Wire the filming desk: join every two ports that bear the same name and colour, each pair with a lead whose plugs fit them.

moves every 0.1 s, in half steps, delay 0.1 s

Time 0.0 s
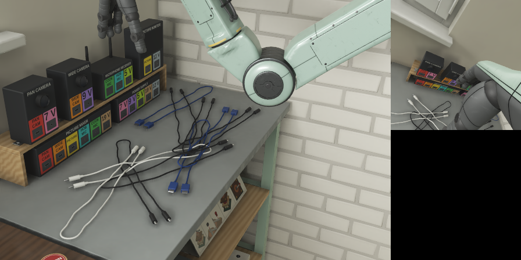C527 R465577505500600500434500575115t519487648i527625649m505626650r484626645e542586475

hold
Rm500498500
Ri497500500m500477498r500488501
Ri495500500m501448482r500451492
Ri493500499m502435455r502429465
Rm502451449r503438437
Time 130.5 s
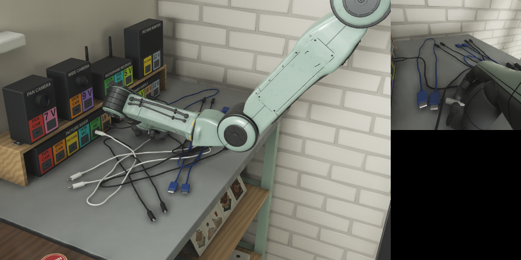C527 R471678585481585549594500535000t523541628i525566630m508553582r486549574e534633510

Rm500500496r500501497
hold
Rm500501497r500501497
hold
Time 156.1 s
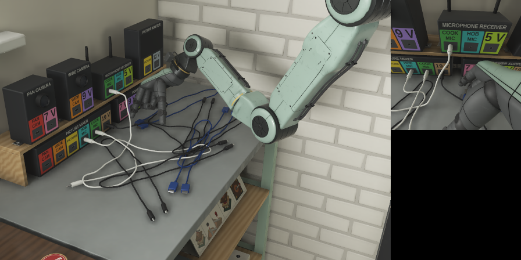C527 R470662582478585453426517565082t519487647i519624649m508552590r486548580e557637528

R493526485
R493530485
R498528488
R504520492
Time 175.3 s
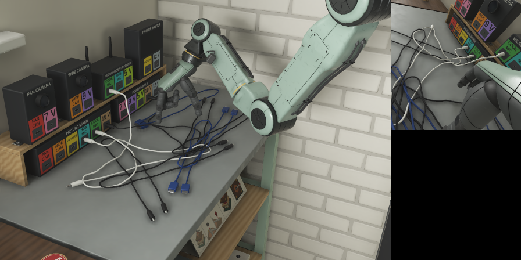C527 R492660582517598488402515485070t520496649i520618650m508552590r486548580e556634534

R456514540482546508500t500511500i500490500
R458512539482546510500t500509497i500490499
R460512539483546512500t500510491i500489493
R464510537485548513500t501511484i500489488
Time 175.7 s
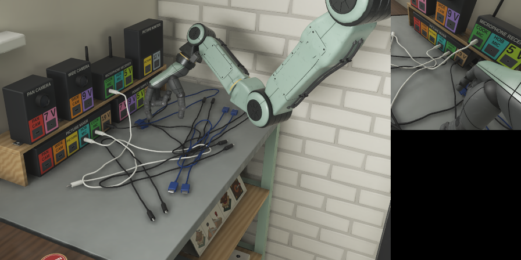C527 R482663590505595470402510515050t520509648i520605650m508552590r486548580e554631538

R467510534486548515500i502490484
R473510532487548517500t502506488i502491487
R476510529487546517500t501507494i502491492
R484508522491542516500t501509496i501491497
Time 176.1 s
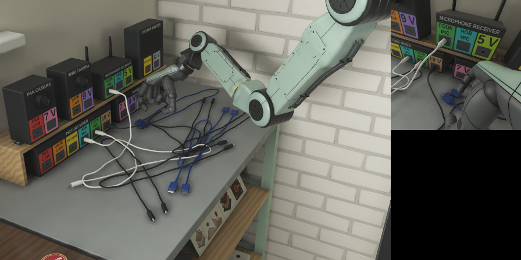C527 R474665598483590461412505548031t521521632i521590633m508552590r486548580e556632538

R492506515494536515500t500504499i500497500
R503504508495524510500t500503500i500497500
R511502501497512505500t500498501
R510502499t500503498i501492497m500500498r500501499
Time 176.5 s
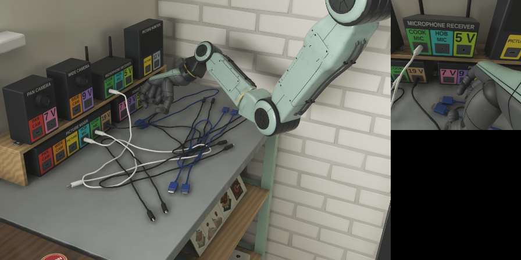C527 R471666602465585461427501568021t522528629i523583631m508552590r486548580e560636533

R504502499501502502500t500500499i500499500m499500500r500501500
Rt500504499
Rt501505499i501497499m500500499r500500499
Rt501501501i500501501m500500501r500499500
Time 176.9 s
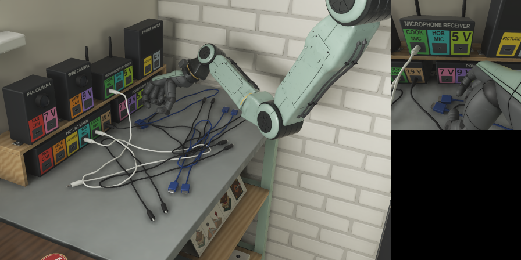C527 R472667601462585462429500570018t522529628i523580630m507552589r486549579e561637532

Rt500500501
Rt500499501i499503501m500500501
hold
hold
